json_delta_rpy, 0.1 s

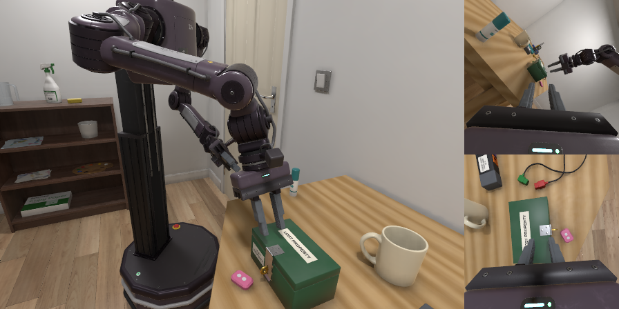R 555 -510 918, 31 -19 -93, -76 -64 -12, 27. L 383 -189 893, 64 -77 0, -45 -38 81, 28. Camera 595 -937 1233, -26 89 -36, 96 29 2

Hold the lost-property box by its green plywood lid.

{"right": {"position": {"x": 3.1, "y": 9.7, "z": 0.2}, "rotation": {"roll": -2.3, "pitch": 0.6, "yaw": -0.3}, "grip": 0.61}}
